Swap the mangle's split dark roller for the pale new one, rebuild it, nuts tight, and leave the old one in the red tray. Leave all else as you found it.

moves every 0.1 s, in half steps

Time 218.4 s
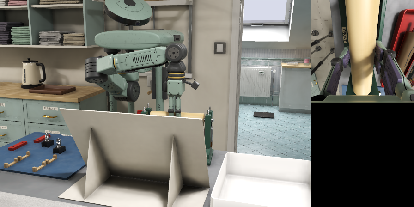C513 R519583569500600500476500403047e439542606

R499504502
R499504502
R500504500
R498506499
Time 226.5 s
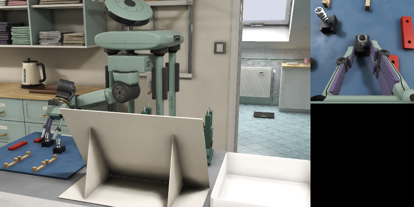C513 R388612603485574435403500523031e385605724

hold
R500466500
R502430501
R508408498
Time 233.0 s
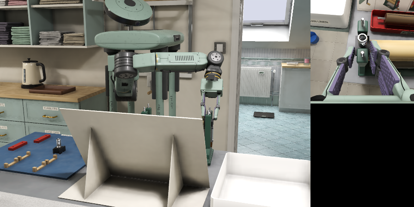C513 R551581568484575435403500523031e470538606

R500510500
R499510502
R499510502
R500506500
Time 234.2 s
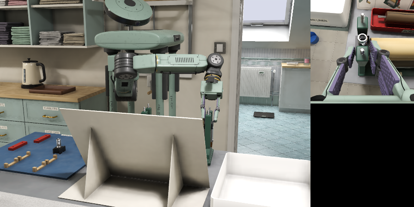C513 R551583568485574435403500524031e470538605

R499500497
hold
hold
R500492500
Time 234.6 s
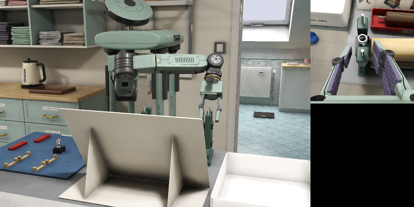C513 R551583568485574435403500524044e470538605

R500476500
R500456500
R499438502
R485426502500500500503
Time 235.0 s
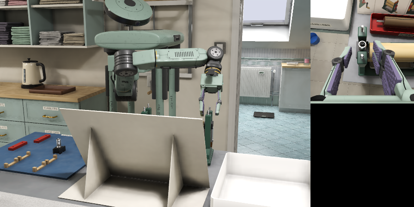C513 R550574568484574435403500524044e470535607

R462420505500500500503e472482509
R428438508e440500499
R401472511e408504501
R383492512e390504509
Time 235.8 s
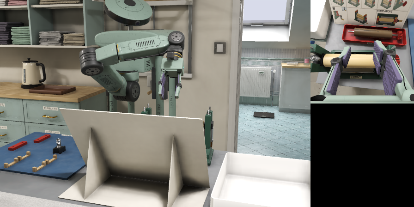C513 R513560572485574434403501523047e430534614

R380500515
R378500513
R380502515
R380506515e404532575
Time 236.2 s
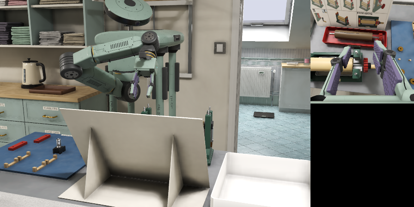C513 R486560575485574434403501523047e406541626

R382514514e407520598
R382528514e414530602
R387542514502502501500e422550596
R392550513e433546605
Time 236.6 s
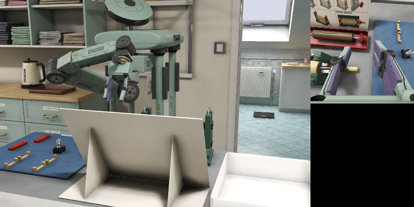C513 R460564578485574435403501523047e386549648

R394552514e440552609
R396550515
R394552514
R395554512
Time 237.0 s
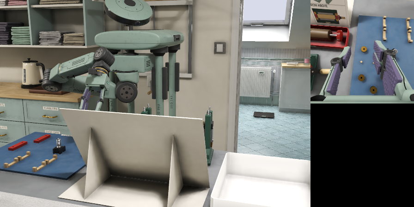C513 R433578581484574435403500524047e375564671

R397552513
R399552514
R401556513
R425558509
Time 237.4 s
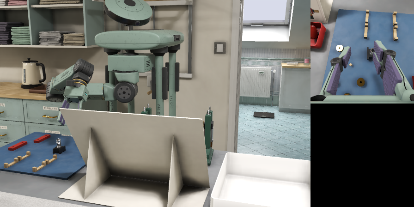C513 R411590583484575435403500524047e372581690

R457554505
R482538503
R495516501
hold
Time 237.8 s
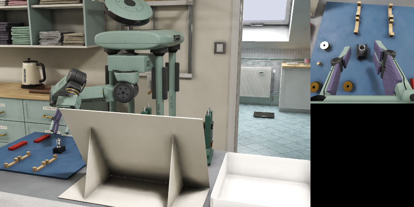C513 R405598584484575435403500524047e373589696

hold
hold
R500502500
R500524500
R501548498500498500500
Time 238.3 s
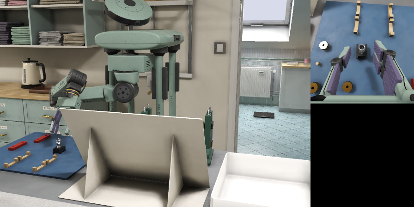C513 R405600584484575435403500524047e373590696

R501556498
R500552500
R500534500
R500516500
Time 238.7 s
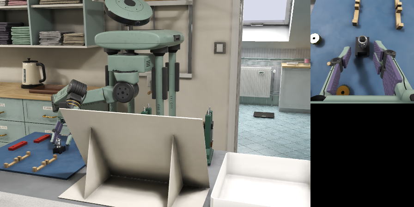C513 R405610584485575435403500523047e375597698

R499506502
hold
hold
R502500501500500500460
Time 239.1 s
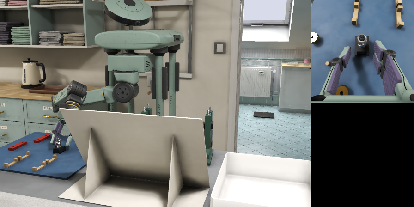C513 R405611584485574435403500523047e375598699

R500500500500500500460
R500500500500500500460
R500500500500500500460
R500500500500500500463
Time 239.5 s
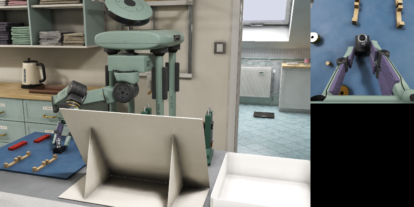C513 R405611584485574435403500523031e375598699

hold
hold
hold
hold
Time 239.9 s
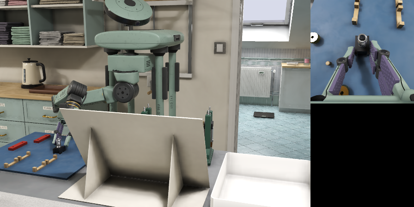C513 R405611584485574435403500523031e375598699

hold
R500468500
R500436500
R506414501
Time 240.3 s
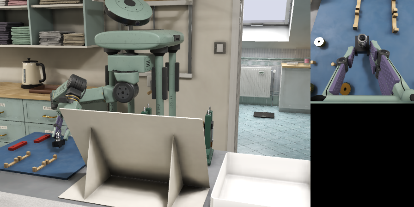C513 R405602584485575435403500523031e374593697

R516404500
R538410499
R560422501
R580442503
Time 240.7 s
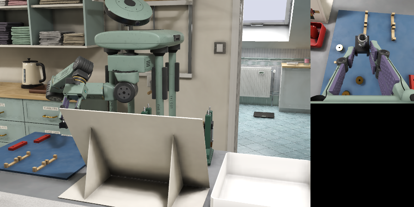C513 R415584585484575435403500523031e372578689

R591456503
R597462504
R596462503
R596462503
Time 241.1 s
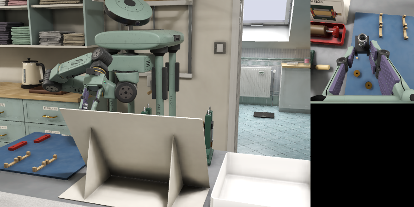C513 R436575586484575435403500523031e374563675

R596462503498500499500
R593464504e541430424
R595464505500500500500e548428424
R596464503
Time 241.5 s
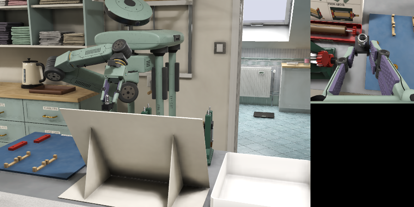C513 R457568587484574435403500524031e383546658

R596466499
R599472494
R599482489e575454421
R596492483e578476412
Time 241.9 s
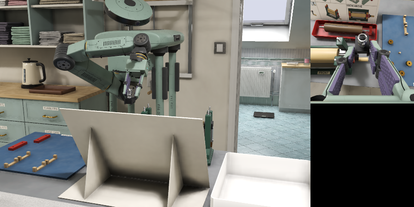C513 R476563586483575435403499524031e399532642

R589500479498500499500e576490415
R570514484e562508427
R543528491e537514454
R517522494
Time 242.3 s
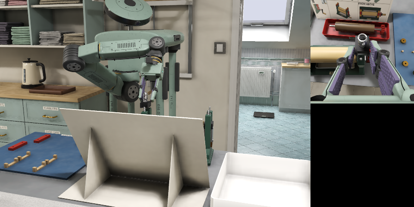C513 R492566582483574435403500525031e412532627

hold
hold
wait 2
R502500501
hold
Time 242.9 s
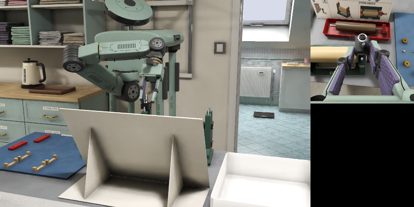C513 R492567582484574435403500524031e413532627

R500504500
R500510500
R500512500
R500510500
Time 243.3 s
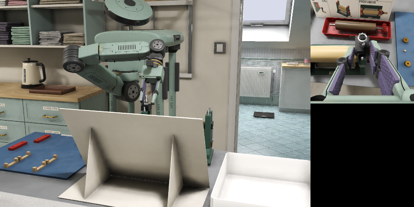C513 R492568582484574435403500524031e412532626

R499508502
R499510502
R500510500
R500510500
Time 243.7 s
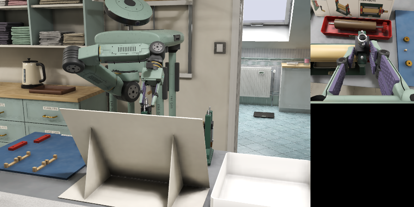C513 R492571582484574435403500524031e412533626

R502510501
R502510501
R500510500
R500510500
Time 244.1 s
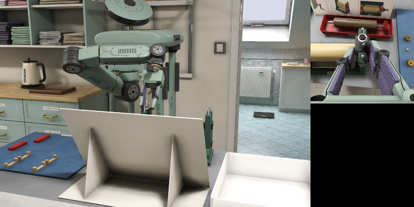C513 R492574582484574435403500524031e412534626

R500510500
R500510500
R500510500
R499510502
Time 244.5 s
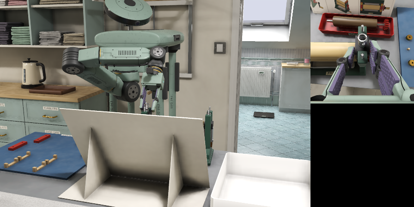C513 R492576582484574435403500524031e412534625

R500510500
R500510500
R500510500
R500510500
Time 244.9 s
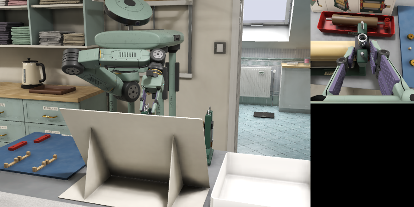C513 R492578582484574435403500524031e412535625

R502510501
R502510501
R500510500
R500510500
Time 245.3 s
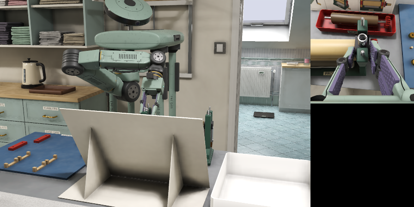C513 R492581582484574435403500524031e412536624

R500510500
R500510500
hold
hold
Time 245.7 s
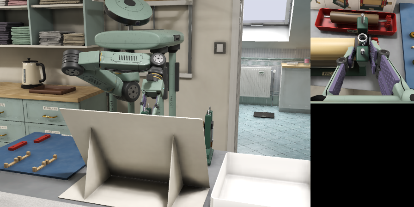C513 R492583582484574435403500524031e412536624

R500500500
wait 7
R500500500500500500513
hold
hold
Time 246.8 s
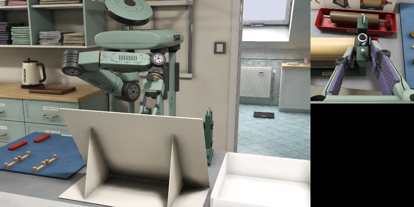C513 R492583582484574435403500524037e412536624

hold
hold
R500492500
R500478500
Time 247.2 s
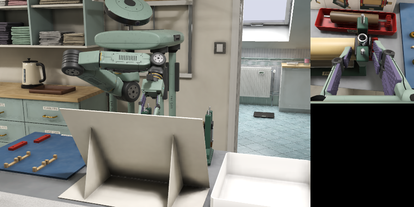C513 R492582582484574435403500524044e412536624

R500458500
R500436500500500500496
R487418502503500499500
R470408503505502499500
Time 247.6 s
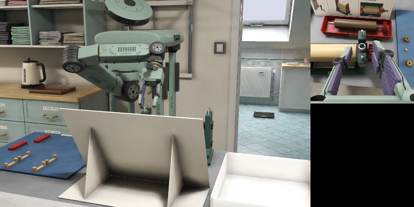C513 R491569582484575436403500524040e411532627

R439426505508502498500e459508534
R403462507514502497500e431538542
R379498507516502496500
R378520509516502496500e417544581
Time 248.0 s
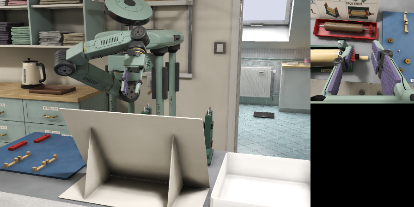C513 R476558584485580442403501525040e398539637

R382532511518502497500e426530598
R381540513518502497500e434530603
R382544511516502496500e446534598
R382544511516504496500e457530596
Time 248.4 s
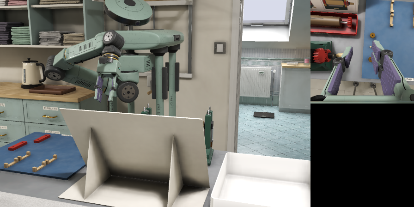C513 R446567586488588454403500526040e383546659

R383542512518504497500e466534580
R384542510519502495500e477522577
R383544509517502494500e482522573
R382542511516502496500
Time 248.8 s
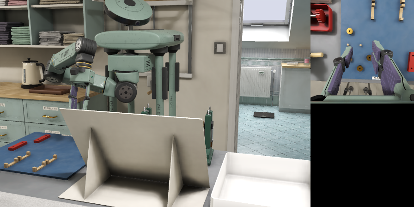C513 R420577588491594467404501528040e376553676

R386540511516502496500e494512550
R384542510516502496500e498500546
R384540510515502498500
R382542511518504497500
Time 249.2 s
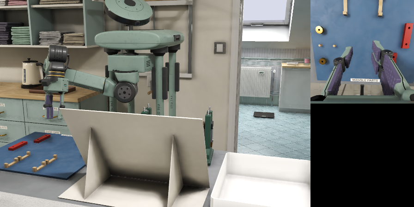C513 R395586590494598479404501529040e375556685

R382544511518504497500e498508503
R384542510516502496500e503488499
R386542511516502496500
R394544509515502498500
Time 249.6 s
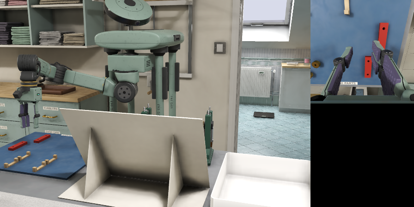C513 R372594592498600491405501531040e375557685

R417552506513502498500
R450554503509500501500
R477538500506500501500
R495516497
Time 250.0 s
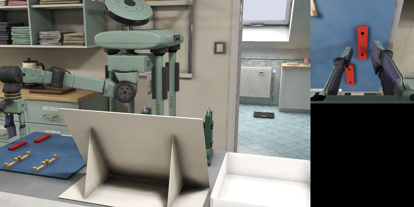C513 R356605594501600500405501531040e374561681

hold
hold
hold
R500498500
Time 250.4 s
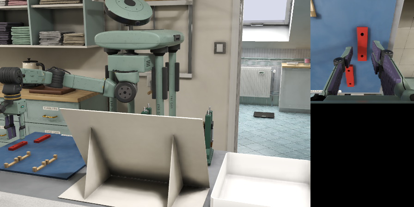C513 R356606594500600501405500531040e374561680

hold
R500498500
hold
hold
R500502500
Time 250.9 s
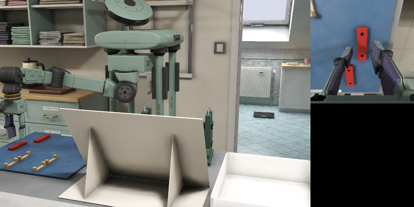C513 R356606594500600500405500531040e374561680

R502516501
R502532501
R502536501
R502534501
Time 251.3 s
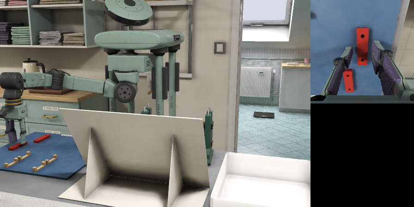C513 R356611594500600501405500531040e374563681

R500522500
R499514502
hold
R500500500
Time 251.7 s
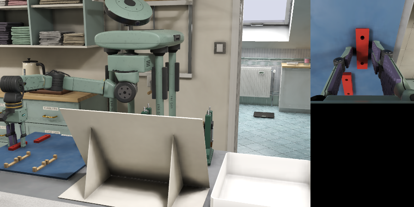C513 R356615594500600500405500531040e373565682

R500498500498500499480
R500500500
hold
hold
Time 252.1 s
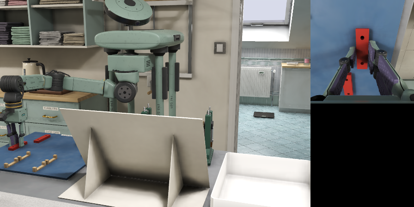C513 R356615594500600500405501532024e373565682

hold
hold
R500500500500500500494
hold
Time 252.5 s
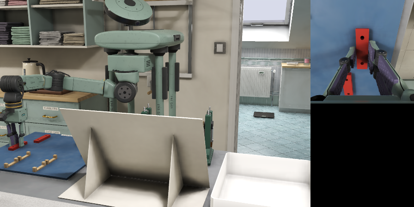C513 R356615594500600500405501532024e373565682

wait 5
R500502500
hold
hold
R508470498
R522440494
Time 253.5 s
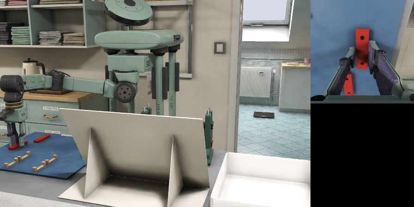C513 R356614594501600500405501532024e373564682

R552424491
R580428487
R597438481502498501500
R607448480
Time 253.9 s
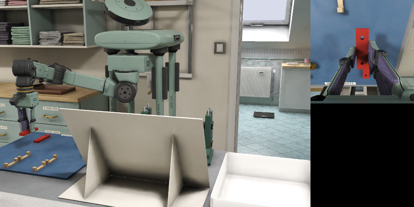C513 R373597591499600500405500531024e375555680

R610456479
R612456480499498497500
R612454480
R614454480
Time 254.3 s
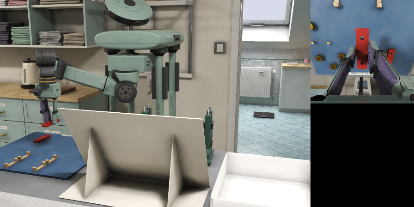C513 R397587587500600500405500530024e379548673

R610456479
R611454478500498500500e526468445
R612454480
R612456480
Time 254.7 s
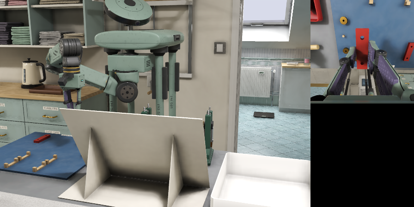C513 R422577583499600500404499529024e385540661

R610456479
R608456478499498497500e543470439
R610454479e542490425
R612454480e552488424
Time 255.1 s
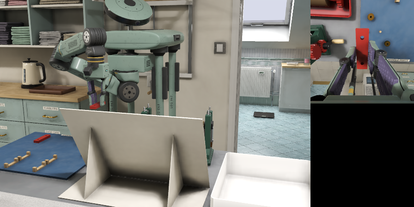C513 R447567579500600500404500528024e394534647

R610460479500498500500e562476435
R612464480e566490425
R616472481e568496424
R614482480
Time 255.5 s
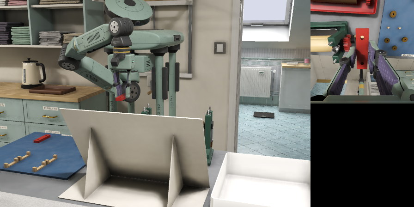C513 R472560574500600500404500527024e409531631

R620490478498498499500e583492438
R622496479e586512430
R620502478498498499500e591510438
R618504477
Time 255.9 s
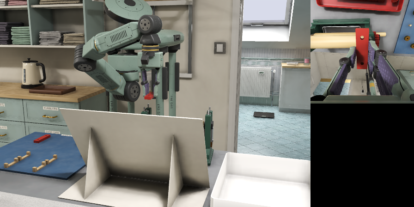C513 R495558571500600500404500526024e429531617

R619500480498498499500
R619500480
R621502477
R618504477498498499500
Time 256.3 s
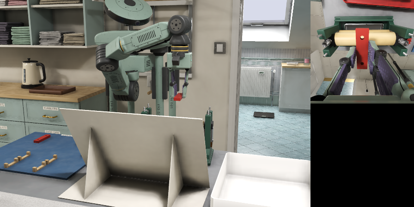C513 R525559566500600501403499525024e454530610

R613508479
R600516480
R574530486
R541538490
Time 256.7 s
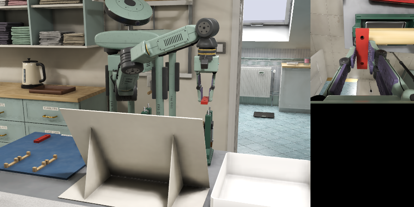C513 R546561563499600501403499524024e477534608

R516526493
hold
hold
R500498500
